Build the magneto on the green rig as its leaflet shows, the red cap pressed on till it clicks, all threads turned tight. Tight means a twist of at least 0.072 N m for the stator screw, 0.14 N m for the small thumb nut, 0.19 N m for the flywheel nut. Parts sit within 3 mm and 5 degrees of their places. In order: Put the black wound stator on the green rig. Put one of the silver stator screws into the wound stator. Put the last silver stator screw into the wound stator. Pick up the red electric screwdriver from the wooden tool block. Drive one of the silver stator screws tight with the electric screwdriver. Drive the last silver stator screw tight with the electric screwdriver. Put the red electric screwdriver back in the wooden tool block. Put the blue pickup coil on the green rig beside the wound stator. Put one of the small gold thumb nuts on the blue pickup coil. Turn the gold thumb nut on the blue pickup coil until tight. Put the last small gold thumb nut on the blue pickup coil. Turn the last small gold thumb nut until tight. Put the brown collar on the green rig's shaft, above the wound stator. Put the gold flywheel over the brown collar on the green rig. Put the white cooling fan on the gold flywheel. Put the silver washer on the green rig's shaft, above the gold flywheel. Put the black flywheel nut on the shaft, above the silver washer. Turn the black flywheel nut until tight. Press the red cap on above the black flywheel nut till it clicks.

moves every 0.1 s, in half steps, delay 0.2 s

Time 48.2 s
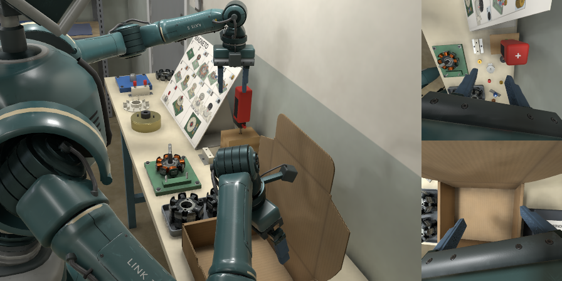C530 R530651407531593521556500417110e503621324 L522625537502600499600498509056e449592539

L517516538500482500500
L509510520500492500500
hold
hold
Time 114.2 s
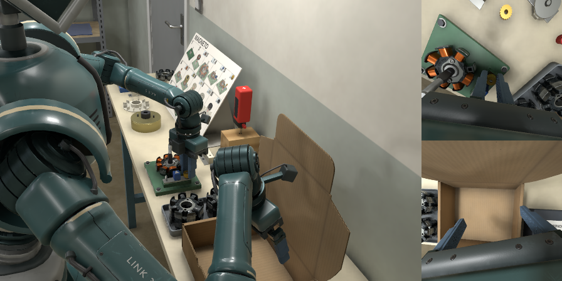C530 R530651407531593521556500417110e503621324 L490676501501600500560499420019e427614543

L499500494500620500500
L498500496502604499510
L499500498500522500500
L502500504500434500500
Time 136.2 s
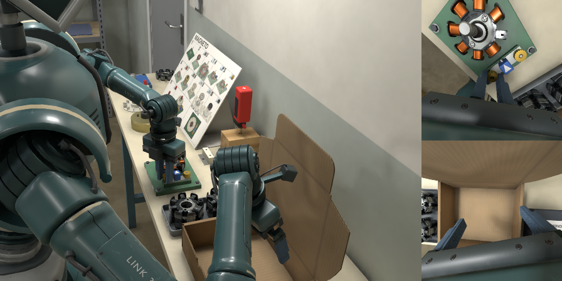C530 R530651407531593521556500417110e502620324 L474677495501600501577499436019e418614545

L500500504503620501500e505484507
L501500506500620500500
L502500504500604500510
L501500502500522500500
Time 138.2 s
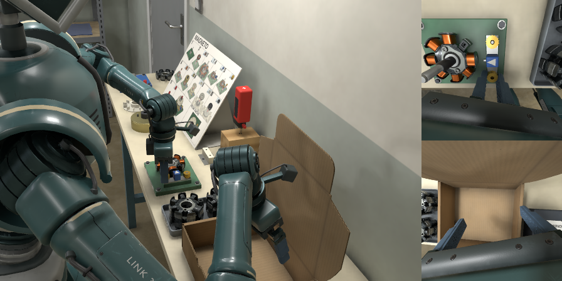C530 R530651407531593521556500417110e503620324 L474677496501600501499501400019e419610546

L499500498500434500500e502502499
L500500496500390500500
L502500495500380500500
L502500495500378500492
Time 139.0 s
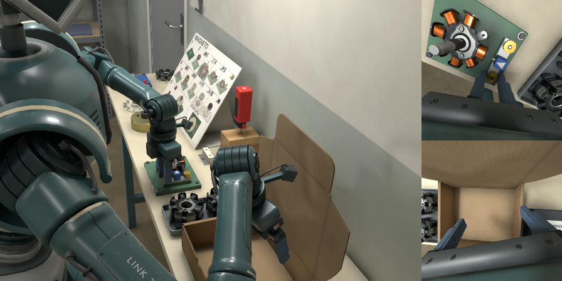C530 R530651407531593521556500417110e503621324 L474677495501600501564500423021e419613545

L498500501500568500500
L497500503500612500500
L497500503500620500500
L498500505500620500500e501478508
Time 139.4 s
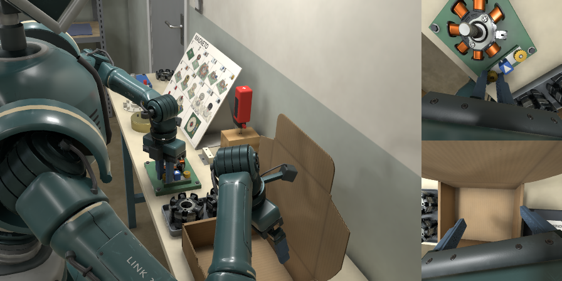C530 R530651407531593521556500417110e503621324 L474677495501600501577500436019e419614545

L500500504500620500500
L501500506500620500500
L502500504500604500510
L501500502502522499500
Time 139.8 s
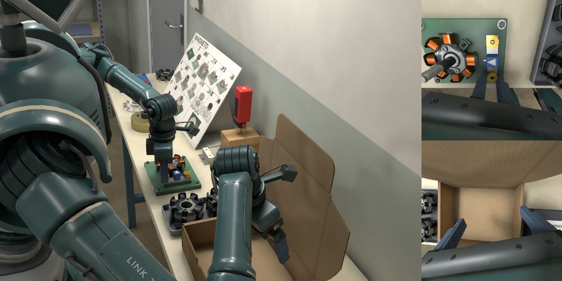C530 R530651407531593521556500417110e503621324 L474677496501600500499500400019e419610546

L499500498500434500500
L498500495500390500500
L500500496500380500500e502512495
L502500495500378500492
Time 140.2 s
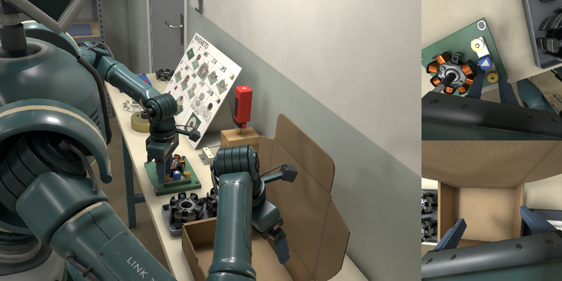C530 R530651407531593521556500417110e503621324 L474677496501600500480501402029e419610546

L504500494499378498500
L503502497499380498500
L503500497500396500494
L500500500500478500500
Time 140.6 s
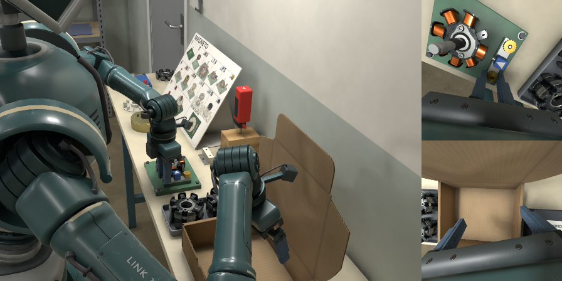C530 R530651407531593521556500417110e503621324 L474677495502600501564500423021e419613545

L498500501500568500500e502484505
L497500503501612502500
L497500503501620502500
L498500505500620500500
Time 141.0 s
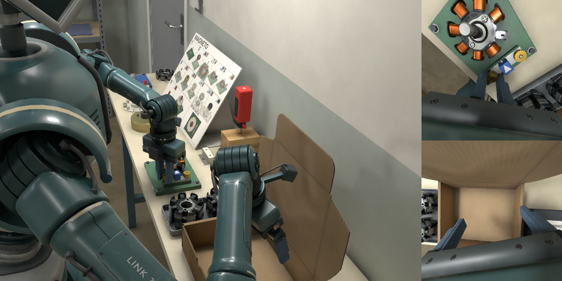C530 R530651407531593521556500417110e503620324 L474677495502600501577499436019e418613545

L500500504500620500500
L500500504501620502500
L502500504501604502510
L501500502500522500500
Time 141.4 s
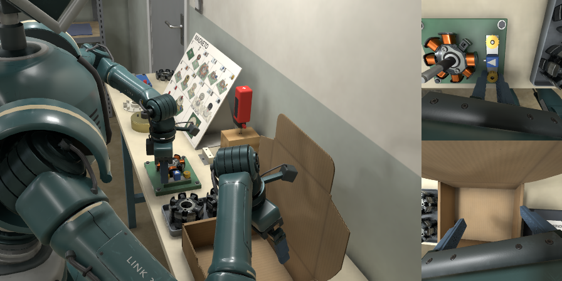C530 R530651407531593521556500417110e503620324 L474677496501600501499501400019e419610546

L499498498499434498500e498500501
L498500496499390498500
L500500496500380500500
L502500495500378500492
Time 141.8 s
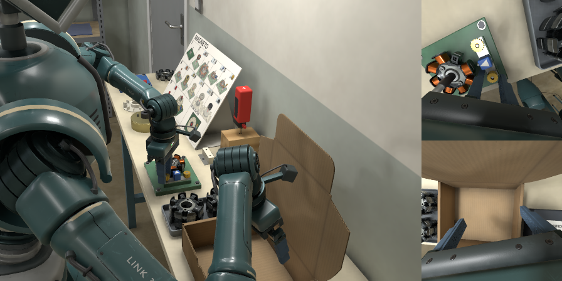C530 R530651407531593521556500417110e503621324 L474677496501600500480501402029e419610546

L502500495500380500500
L502500495500380500500
L503500497500388500500e500510496
L504500498500428500500
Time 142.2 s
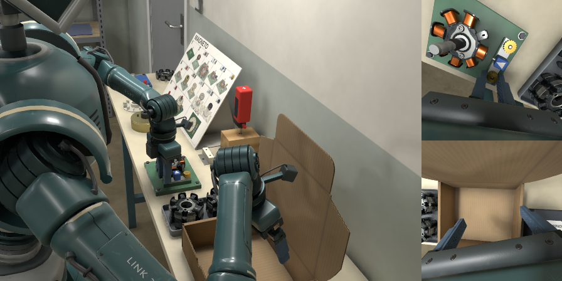C530 R530651407531593521556500417110e503621324 L474677495501600501563500423021e419613545

hold
L500500500500496500500
L500500500
L500500500500508500494
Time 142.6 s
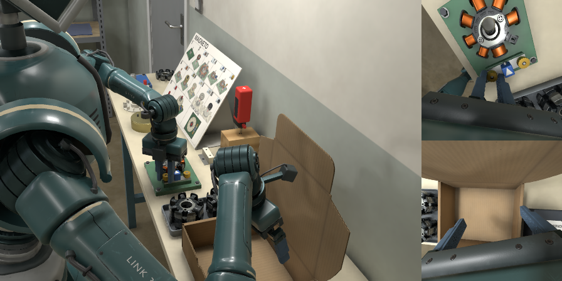C530 R530651407531593521556500417110e502620324 L475677495501600501594499467021e419615544

L498500501499550498500
L496500502499596498500
L497500503501618497500
L498500505502622499500
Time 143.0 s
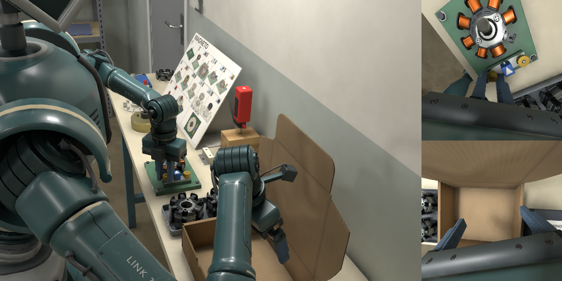C530 R530651407531593521556500417110e502620324 L474677495501600500588499453019e418614545

L498500505502620499500
L500500504503620501500
L501500506503620501500e507482506
L502500504500604500510
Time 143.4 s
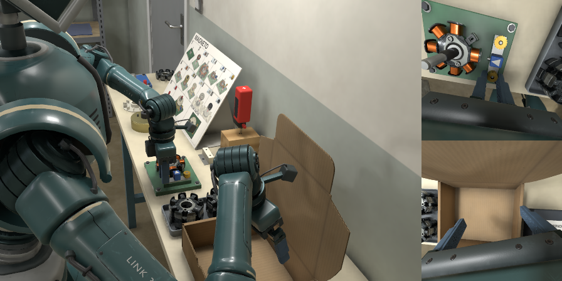C530 R530651407531593521556500417110e502620324 L474677496502600500520500402019e418611546

L501498502500522500500
L499500498500432500500
L498500495500388500500
L499500494498380501500
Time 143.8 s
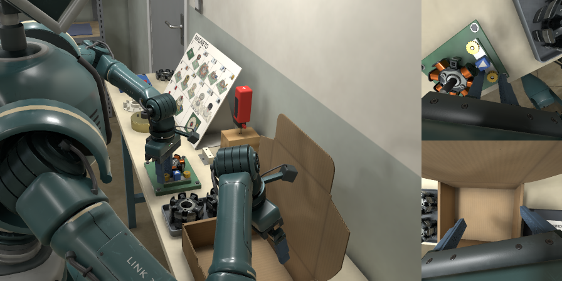C530 R530651407531593521556500417110e503621324 L474677496502600500462501408029e419609547

L502500495497380499492
L503500497500380500500e503510497
L503500497500380500500
L503500497497396499494
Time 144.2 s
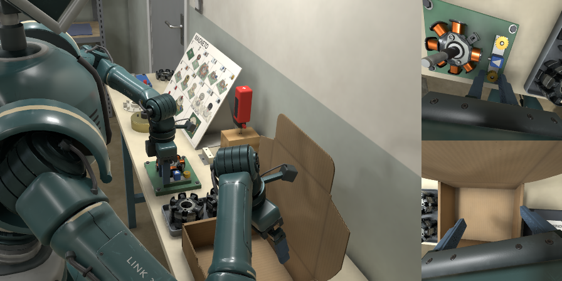C530 R530651407531593521556500417110e503621324 L474677495502600500544499410024e418612545

L500502500500478500500
L498500501500568500500
L497500503502612499500
L497500503502620499500
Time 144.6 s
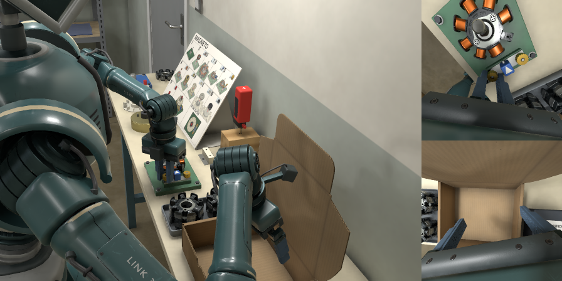C530 R530651407531593521556500417110e503621324 L474677495502600500587498451019e418614545

L498500505503620501500
L498500505503620501500e505480507
L501500506503620501500
L500500504501604502510
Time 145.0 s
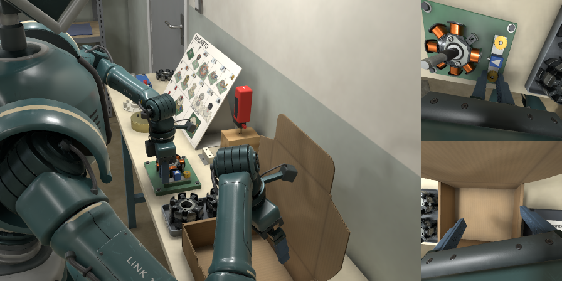C530 R530651407531593521556500417110e503621324 L474677496502600500520500402019e418611546

L501500502500522500500
L499500498500434500500
L499500494500388500500
L499500494497380499500
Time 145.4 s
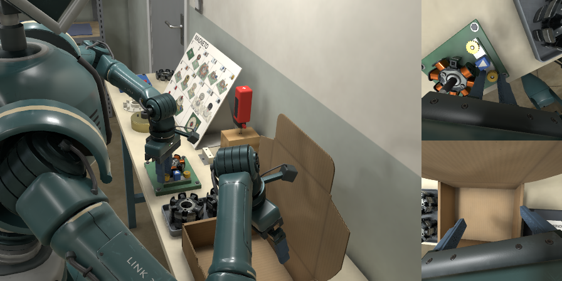C530 R530651407531593521556500417110e503621324 L474677496502600500462501408029e419609547

L502500495497380499492e498510496
L503500497498380501500
L505500496500380500500
L503500497500396500494
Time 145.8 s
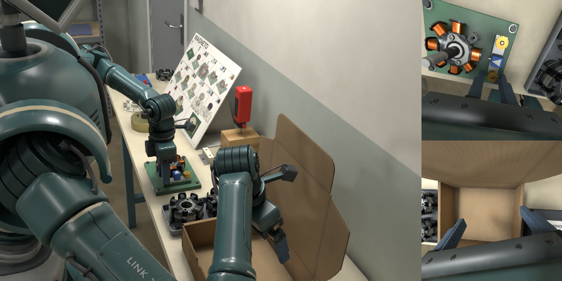C530 R530651407531593521556500417110e503621324 L474677495502600500544499410024e418612546

L500500500500478500500
L498500501500566500500
L497500503500612500500
L497500503502620499500e503478507
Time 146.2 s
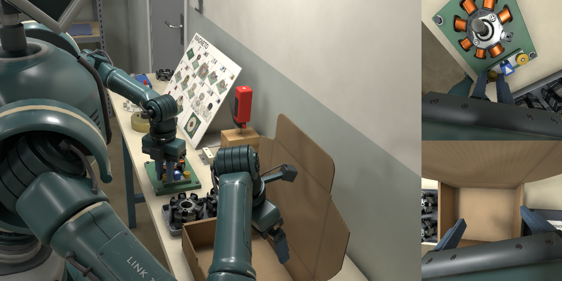C530 R530651407531593521556500417110e503621324 L474677495502600501587498451019e418614545

L498500505502620499500
L498500505503620501500
L501500506503620501500
L500500504503604501510
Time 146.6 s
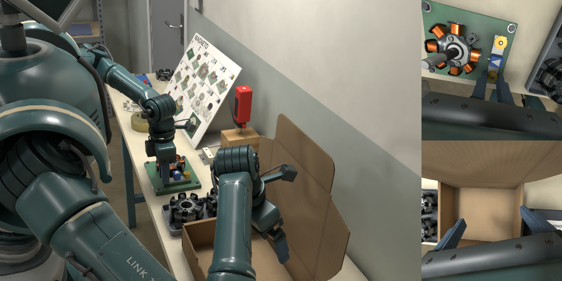C530 R530651407531593521556500417110e503621324 L474677496503600500520500402019e418610546

L501500502500522500500
L499500498500434500500
L498500496500388500500
L501500493497380499500e502510495
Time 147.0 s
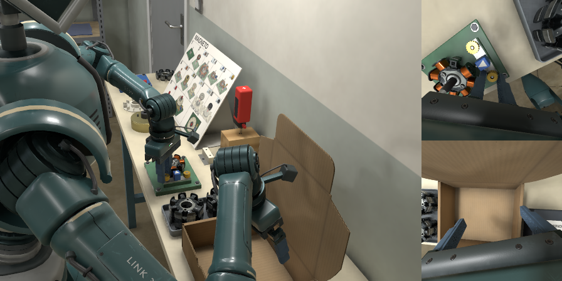C530 R530651407531593521556500417110e503621324 L474677496502600500462501408028e419609546

L502500495497380499492
L502500495498380501500
L503500497498380501500
L503500497500396500494
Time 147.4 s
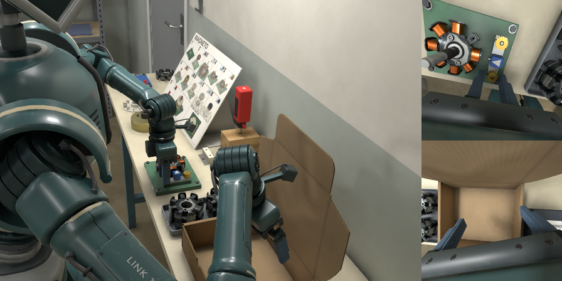C530 R530651407531593521556500417110e503620324 L474677495502600500544499410029e418611546

L500500500500478500500
L498500501500568500500
L496500502502612499500e503480507
L497500503502620499500
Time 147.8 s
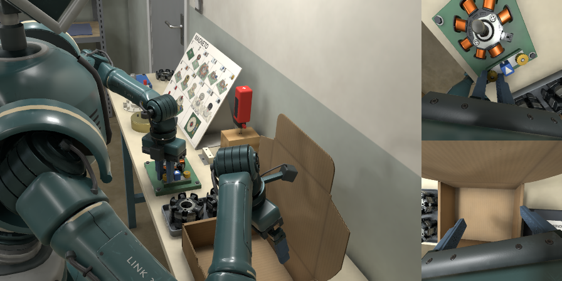C530 R530651407531593521556500417110e503621324 L474677495502600500587498451019e418614545

L498500505503620501500
L498500505503620501500
L500500504503620501500
L500500504501604502510
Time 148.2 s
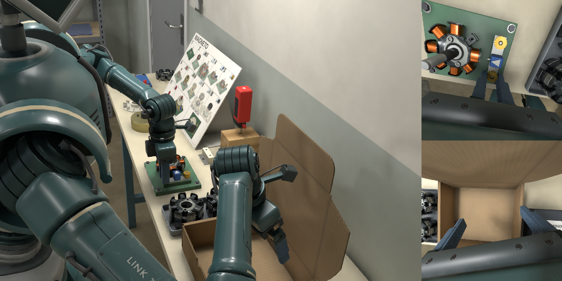C530 R530651407531593521556500417110e503621324 L474677496502600500520500402019e418611546

L501500502500522500500
L499500498500432500500e500502500
L498500495498388501500
L502498495497380499500
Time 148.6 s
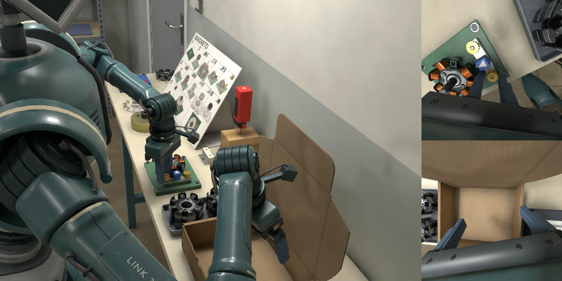C530 R530651407531593521556500417110e503621324 L474677496502600500462501408029e418609546

L502500495499380498492
L502500495500380500500
L503500497498380501500
L504500498498396501494e501508497
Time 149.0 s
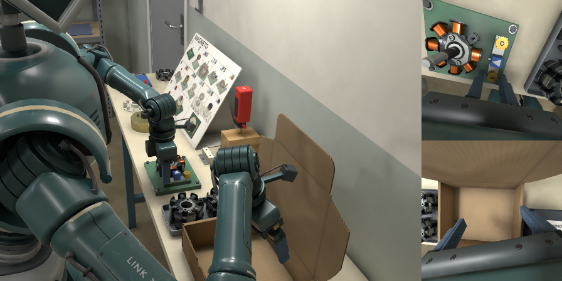C530 R530651407531593521556500417110e503621324 L474677495502600500544499410025e418612546

L500500500500478500500
L498500501502568499500
L497500503502612499500
L497500503503620501500
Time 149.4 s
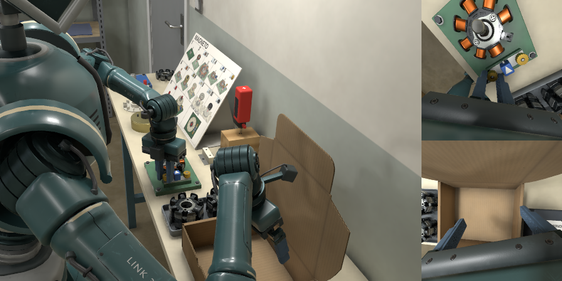C530 R530651407531593521556500417110e503621324 L474677495502600500587498451019e418613545

L498500505503620501500
L498500505501620502500
L501500506500620500500e502480505
L500500504502604499510
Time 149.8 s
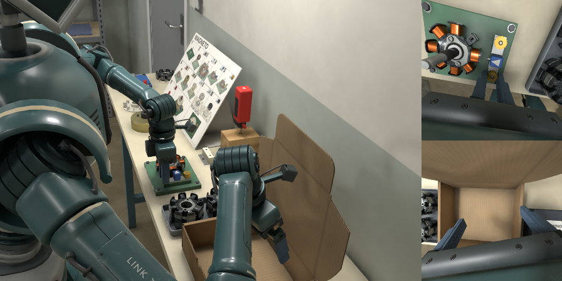C530 R530651407531593521556500417110e503621324 L474677496502600501520500402019e418611546

L501500502500522500500
L499500498500434500500
L500500496498388501500
L499500494498380501500
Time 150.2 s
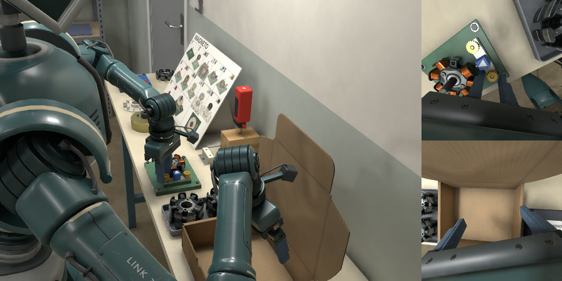C530 R530651407531593521556500417110e503621324 L474677496502600500462501408029e419608547

L502500495500380500492
L502500495500380500500e501510497
L505500496497378499500
L503500497497388499500
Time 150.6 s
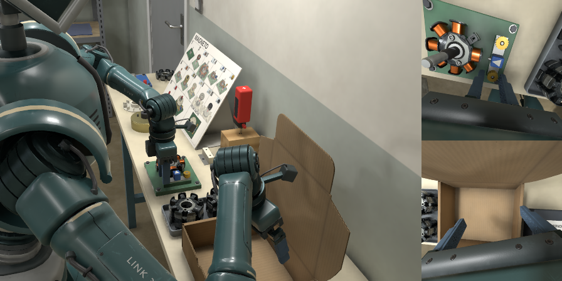C530 R530651407531593521556500417110e503621324 L474677495502600501544500410025e418612546

L501500497500430500500
L502500499500474500500
hold
L500500500500500500500
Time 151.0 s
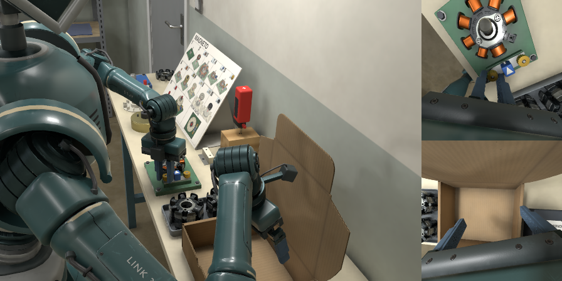C530 R530651407531593521556500417110e503621324 L474677495502600500593498464021e418614545

L498500501
L500500500500508500494
L499500503503550501500
L497500503503594501500
L495500504503614501500
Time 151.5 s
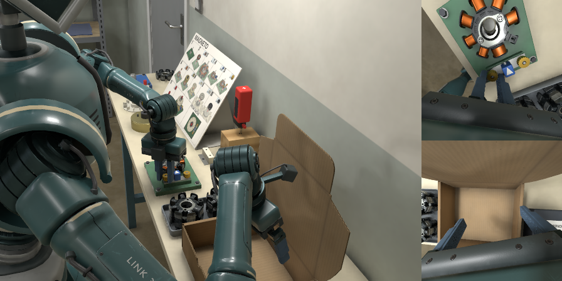C530 R530651407531593521556500417110e503621324 L475677495502600500593498464021e418614545

L496500506501618502500
L498500505501620502500e505480507
L498500505501622502500
L501500506503622501500
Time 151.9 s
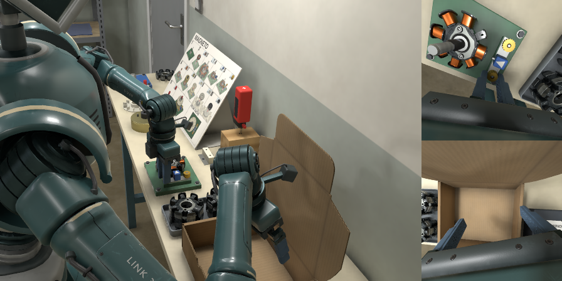C530 R530651407531593521556500417110e503621324 L474677495502600501542500409019e418612545

L501500506502604499510
L501500502500520500500
L499500498500432500500
L499500494500390500500
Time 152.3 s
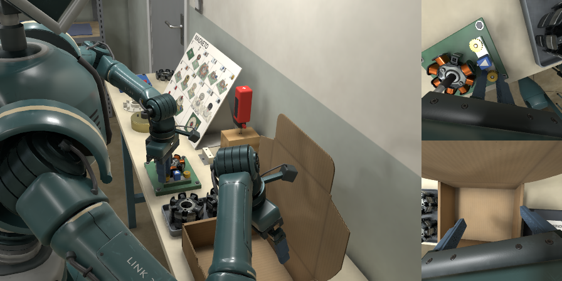C530 R530651407531593521556500417110e503621324 L474677496502600501459502409021e419609547

L499500494499380498500e500510496
L502500495499380498492
L502500495499380498500
L502500495498380501500
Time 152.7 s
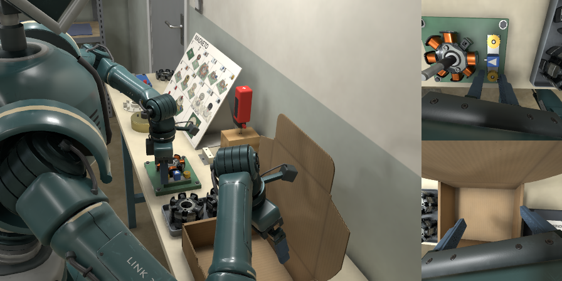C530 R530651407531593521556500417110e503621324 L474677496502600501524501403029e419611546

L503500497498396501494
L503500501500478500500
L497500503502566499500
L498500505502610499500e503480507
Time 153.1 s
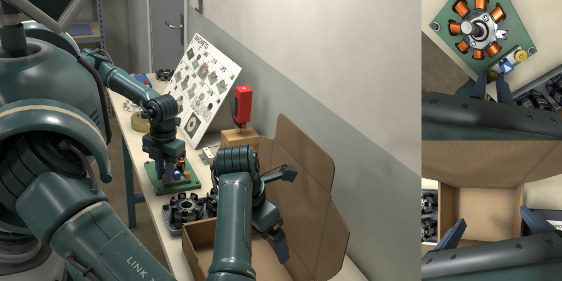C530 R530651407531593521556500417110e503621324 L474677495501600500588499453019e418614545

L497500503501620502500
L498500505501622502500
L498500505501620502500
L501500506501620502500
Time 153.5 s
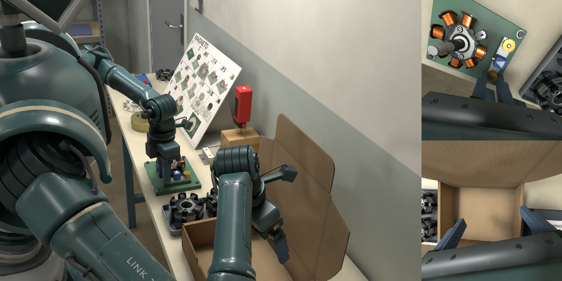C530 R530651407531593521556500417110e503621324 L474677495502600501542500409019e419611546

L500500504500604500510
L499500503500522500500
L499500498500432500500e502500499
L499500494500388500500
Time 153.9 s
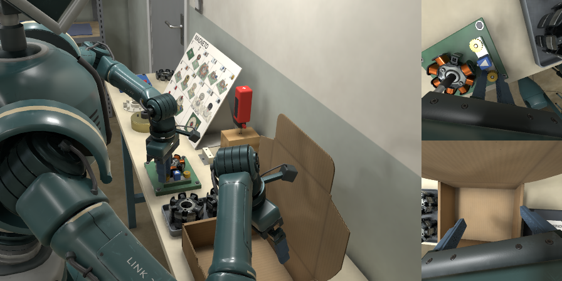C530 R530651407531593521556500417110e503621324 L474677496502600500460501409019e419609546

L501500493499380498500
L502502495499380498492
L503500497500380500500
L503500497500380500500
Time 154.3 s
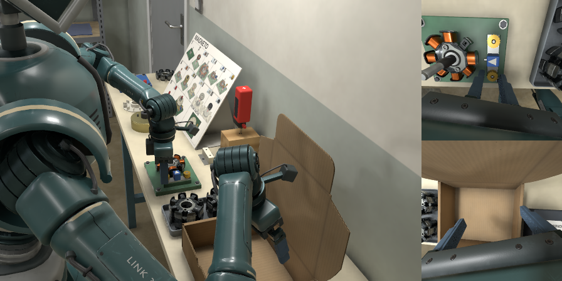C530 R530651407531593521556500417110e503620324 L474677495502600501524500403029e419610546

L503500497500396500494
L500500500500478500500
L497500503500568500500e502484505
L495500504500612500500
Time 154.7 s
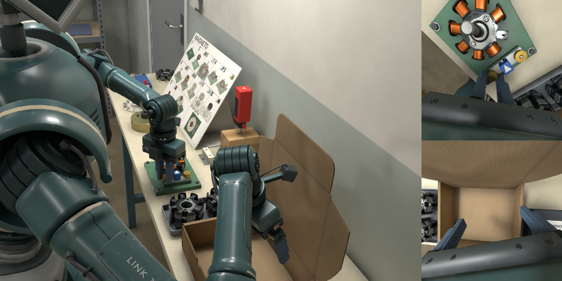C530 R530651407531593521556500417110e503621324 L474677495501600501588499453019e418614545

L496500506501620502500
L498500505503620501500
L498500505503620501500
L501500506501620502500
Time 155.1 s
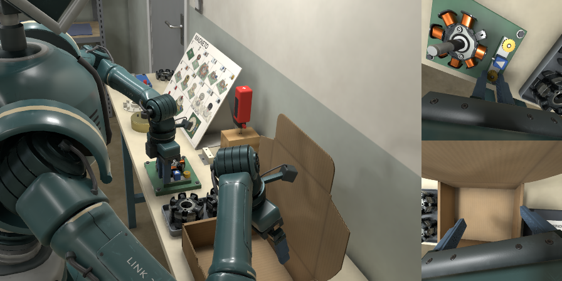C530 R530651407531593521556500417110e503621324 L474677495502600501541500409019e419611546

L500500504501604502510
L501500502500522500500e501494502
L499500498499432498500
L500500496499388498500
